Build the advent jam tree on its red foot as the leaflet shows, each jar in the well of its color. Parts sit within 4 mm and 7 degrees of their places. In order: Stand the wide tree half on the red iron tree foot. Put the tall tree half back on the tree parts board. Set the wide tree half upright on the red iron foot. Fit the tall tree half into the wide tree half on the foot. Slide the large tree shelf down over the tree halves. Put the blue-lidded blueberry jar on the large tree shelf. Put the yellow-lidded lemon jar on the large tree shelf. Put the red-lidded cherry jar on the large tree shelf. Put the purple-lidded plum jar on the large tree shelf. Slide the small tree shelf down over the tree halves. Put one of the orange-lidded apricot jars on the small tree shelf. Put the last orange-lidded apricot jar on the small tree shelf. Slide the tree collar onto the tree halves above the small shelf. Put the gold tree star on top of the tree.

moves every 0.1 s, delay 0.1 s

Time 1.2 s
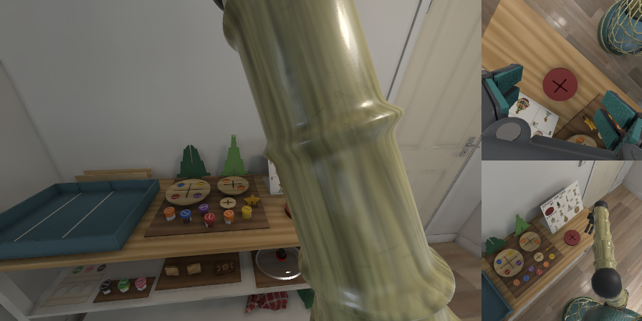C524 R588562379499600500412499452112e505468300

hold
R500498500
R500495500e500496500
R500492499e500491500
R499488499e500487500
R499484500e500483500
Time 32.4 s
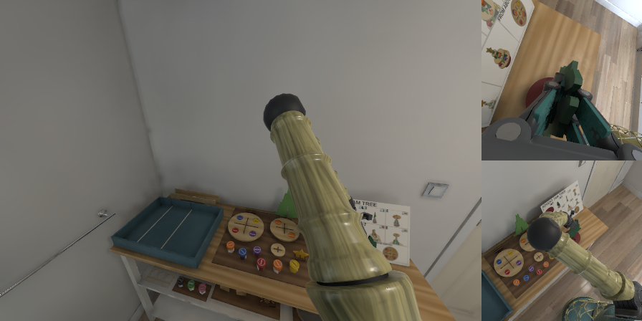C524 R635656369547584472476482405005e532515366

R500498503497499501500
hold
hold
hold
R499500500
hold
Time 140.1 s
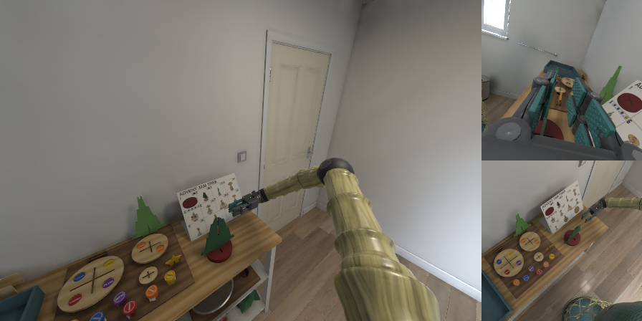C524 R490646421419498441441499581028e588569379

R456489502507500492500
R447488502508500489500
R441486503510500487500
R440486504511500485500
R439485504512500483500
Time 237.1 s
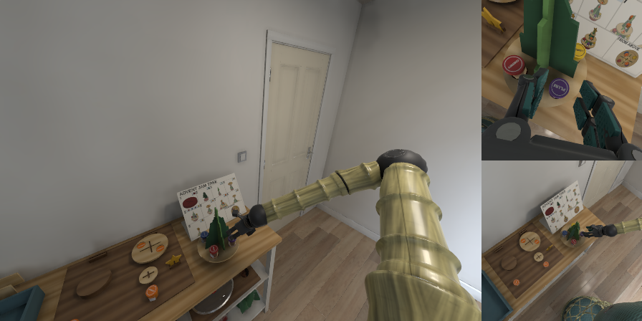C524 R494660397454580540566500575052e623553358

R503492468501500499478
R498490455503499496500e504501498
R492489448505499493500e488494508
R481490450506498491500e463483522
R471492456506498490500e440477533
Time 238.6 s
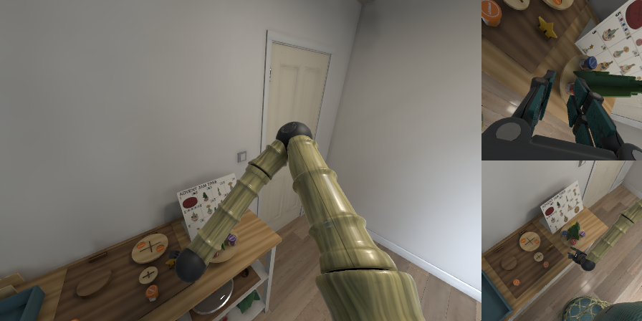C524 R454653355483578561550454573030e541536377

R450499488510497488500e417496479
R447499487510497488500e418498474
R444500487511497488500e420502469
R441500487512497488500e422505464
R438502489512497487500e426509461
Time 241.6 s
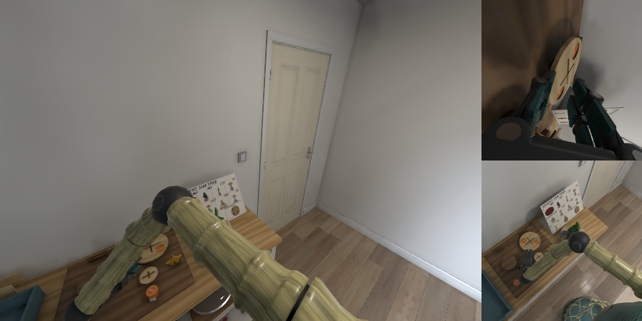C524 R376687372508541591504409541030e453578344

R501515515
R501507515e504506504
R501502514e506502507
R501500511e505500506
R501499508
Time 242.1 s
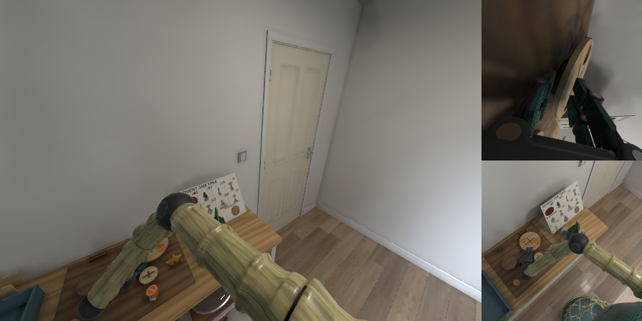C524 R377694380508541591504409541030e454584345

R500500504
R500500502
hold
R501499500500499500470
hold
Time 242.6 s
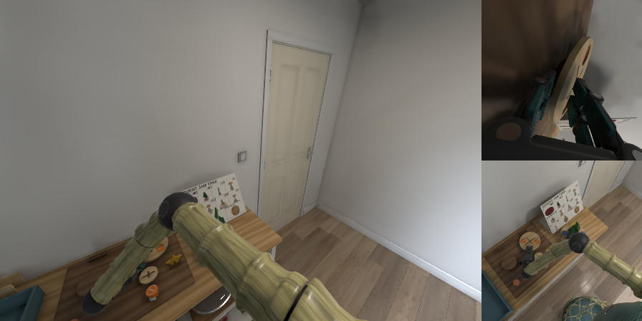C524 R377694383508541591504409541030e455584346

hold
hold
hold
hold
hold
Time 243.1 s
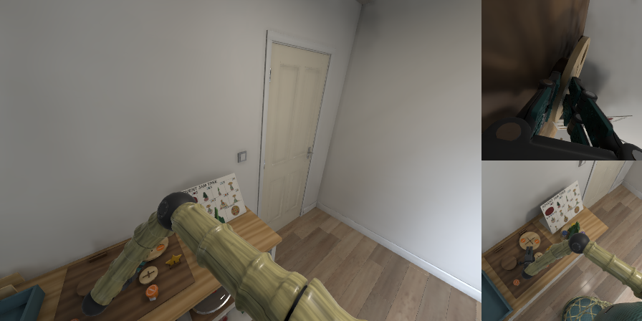C524 R377693383507538592503408538016e454584346

R500502499498500500500
R499499499499500500500
R499495498503500500500
R500491498506500500500
R500487496508500499500
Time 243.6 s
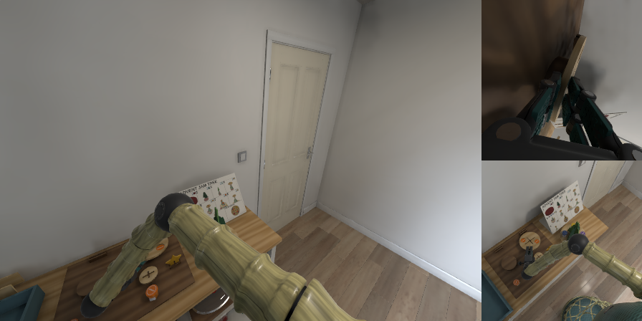C524 R377691383507533594503405532013e452584343

R500482495510500499500
R499475495509500499500
R500468499509500499500e509498511
R500466500508500500500e511498514
R502470502507501500500e504489504
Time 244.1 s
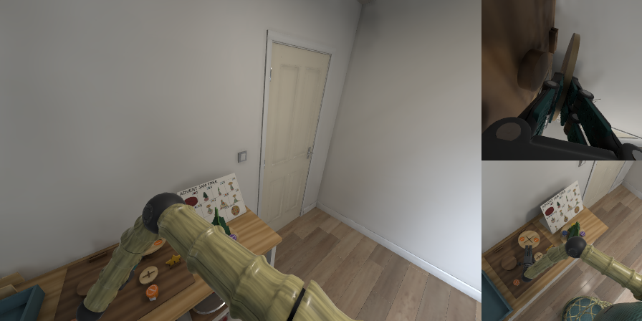C524 R377680381507514599501401514008e450581341

R500477500506500499500
R498484498505500499500
R499493499
hold
hold
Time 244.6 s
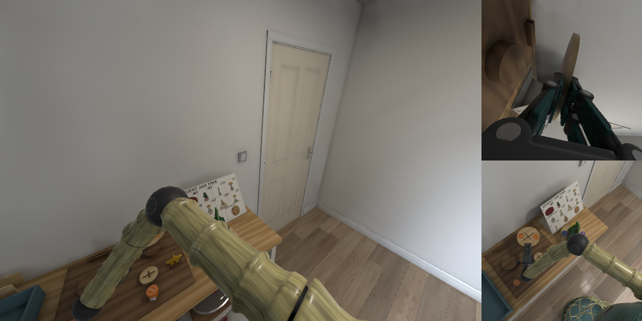C524 R377669381508506600500400506008e450576341

hold
R502495498
R505489499500500501500
R510479501e508480507
R514470501500500502500e515472512
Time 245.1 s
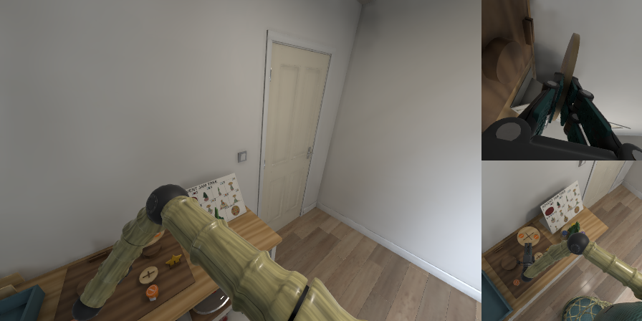C524 R378668381508506600501400506008e451573342

R520459501499500503500e520461514
R526452501498501504500e526453515
R531447502498501504500e532449516
R535447501498501505500e537449516
R538449501498501505500e540450514
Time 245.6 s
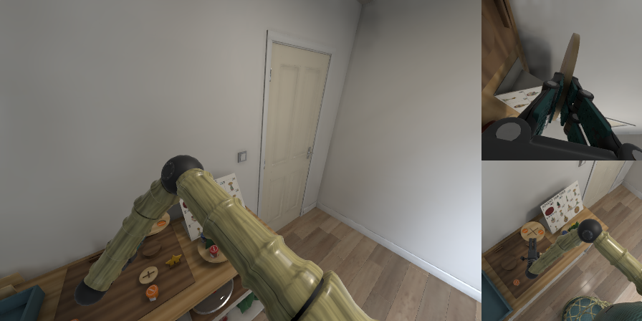C524 R389646381506510599507401510008e463551349

R541451501498501505500e545453514
R545456500498501506500e548458514
R550461500497501506500e551461513
R554468500497501505500e554466513
R558475500498501505500e553468509
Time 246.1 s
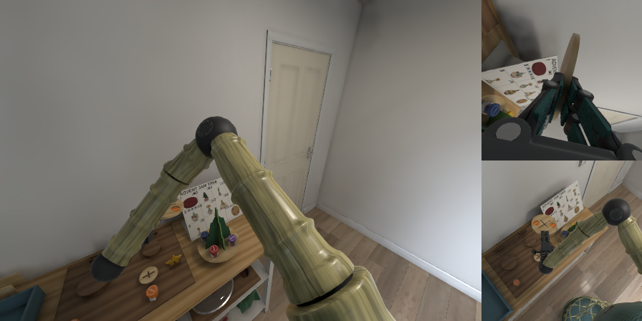C524 R412621381505516599517403515008e488527357

R561484499498501505500e540457492
R562492498498501505500e529453481
R559496497498501504500e533467490
R556499497498501503500e540483503
R551501500498501503500e539492507
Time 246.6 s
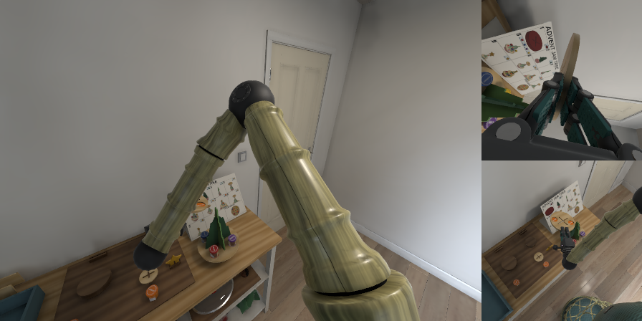C524 R444613381502521598526405520008e511507355

R546503502e535495506
R536505502500501501500e521493501
R529507502e504487492
R521510504500501500500e496492493
R515513507e499502501
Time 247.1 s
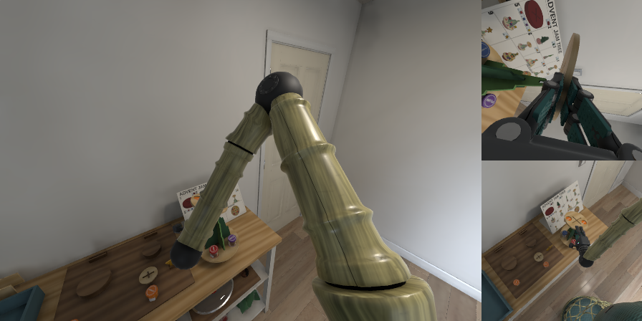C524 R466616381502523597529407522008e525502355

R510514509e501508507
R507513509e500509508
R503509505
R501506502
R500504502
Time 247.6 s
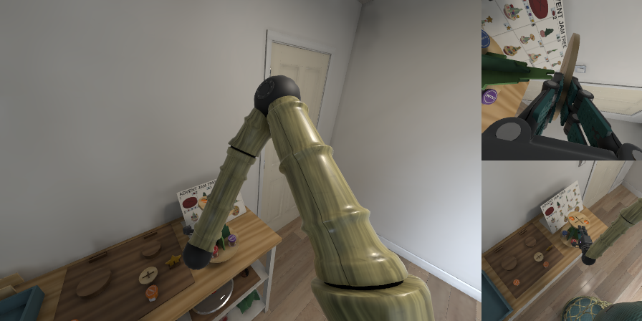C524 R471622385503524597530407522008e524505357

R500503502
hold
hold
hold
hold
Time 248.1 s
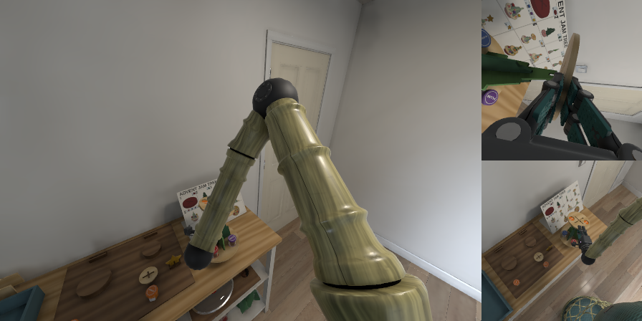C524 R472624386503524597529407522008e524506358

hold
R500500500
R500502500
R499504499
R499505498
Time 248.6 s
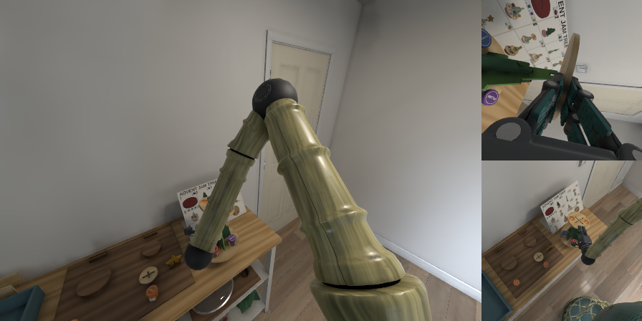C524 R472624386503524597529407522008e524507358

R498503498
R497501498
R497500497
R497501497501500499500
R497503498503500496500e478499493
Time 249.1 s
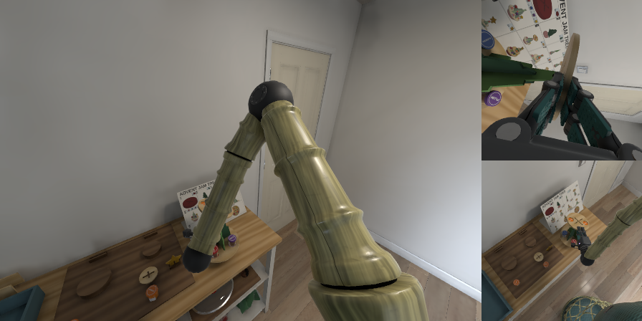C524 R470626385503523597529407522008e521508359

R497504498505500493500e458495483
R497504497507500491500e447495476
R497504497508500490500e443498473
R498505498508500490500e444501472
R499505500507500491500e447504472
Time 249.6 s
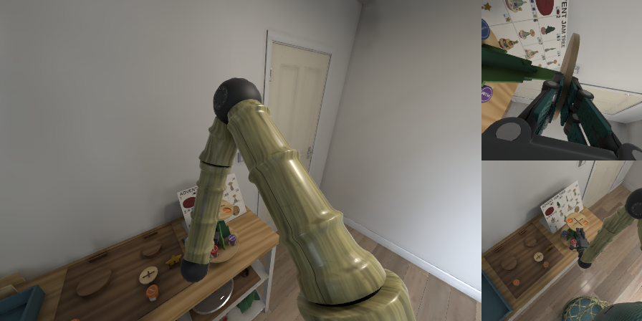C524 R470628384505512599515402511008e500507350

R500506500507500491500e458508481
R500505500506500491500
R501504500504500494500
R502503500503500497500
R501501500502500498500
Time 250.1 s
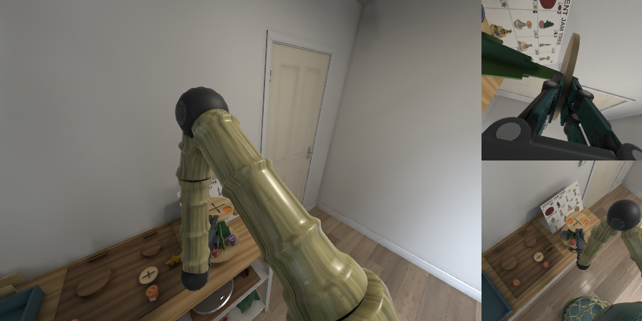C524 R470631385506502600502400502008e481511341

hold
hold
hold
R500502499
R500504499
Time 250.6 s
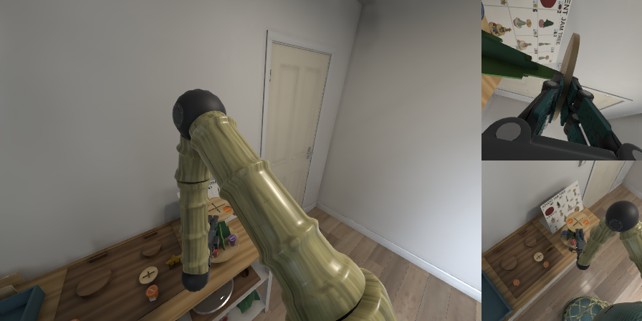C524 R470632385506501600500400501008e479513341

R500507500497500498500
R499509501494500495500e505497503
R499506502491500493500
R499504502490500493500
R498501502490499493500
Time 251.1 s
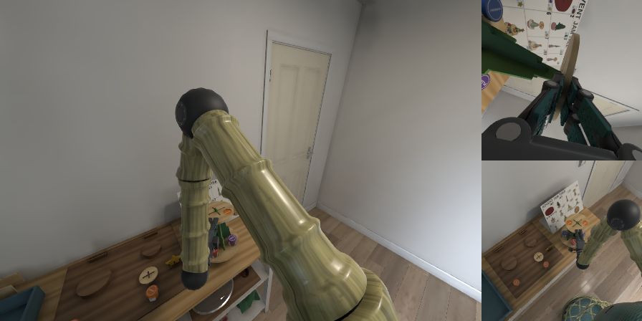C524 R469636385507511599493401511008e480512341

R498501501490499493500e514484496
R498500502491500493500
R499501502492500494500
R499500501495500496500
R499499500497500497500
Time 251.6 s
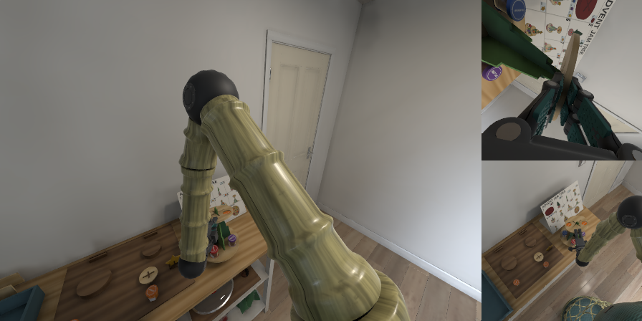C524 R469636386508525596482405526008e486504339

Re504498501
hold
hold
hold
hold
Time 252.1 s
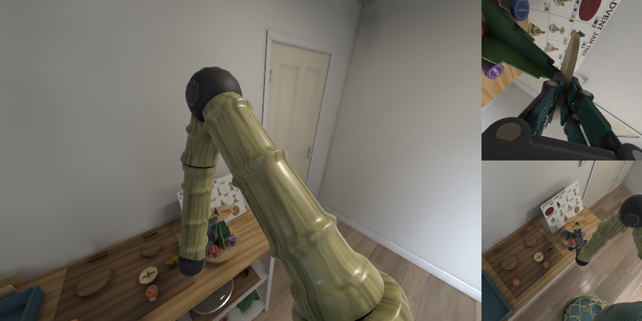C524 R468636386509528596479407529008e488503339

R500501499
R500503500
R500504500
R500505499
R501503497
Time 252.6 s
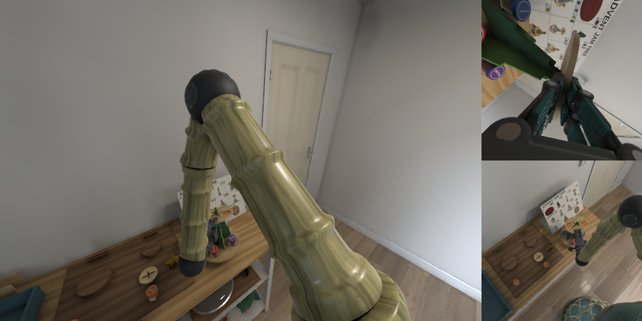C524 R469638386509528596479407529008e487504339

R502501497
R502500497
R502501497
R501503497504501503500
R501505497507501505500e489516507
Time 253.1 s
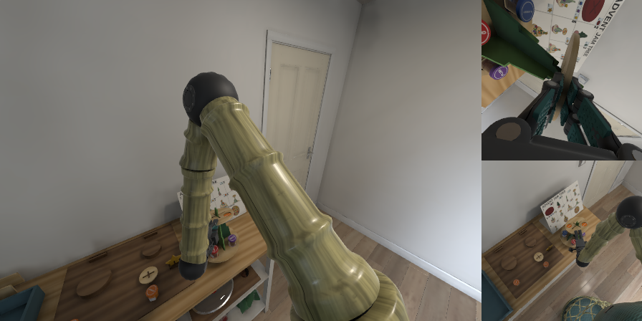C524 R469639385509527596480406528008e486505340

R501506497509500506500e487521509
R502506498510500507500
R502507498510500507500
R501507498510500507500
R500507499509500506500
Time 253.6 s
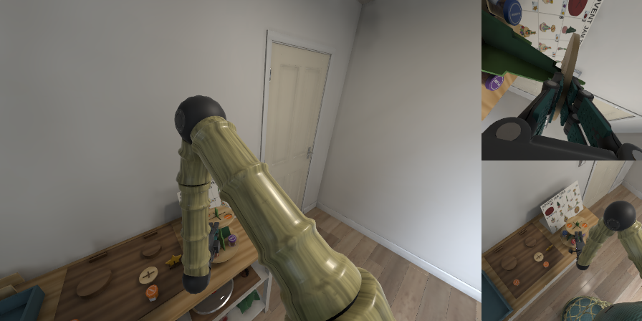C524 R470642384506512599492401512008e479516343

R499507500508501506500e490523508
R499505500506500505500e494518507
R500503500504500503500
R500501500502500501500
hold
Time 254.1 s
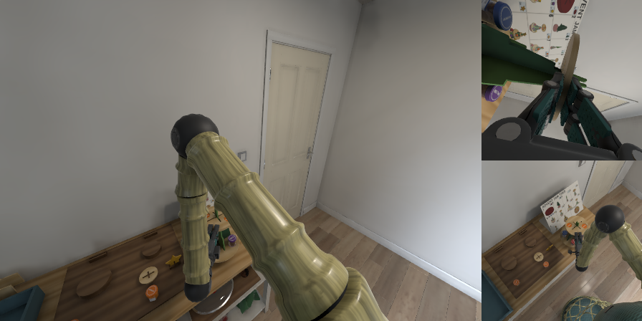C524 R470645384506501600501400501008e474526346

hold
R500503500
R500508500500500500511
R499515500e496515506
R499520500498500500500e498518508
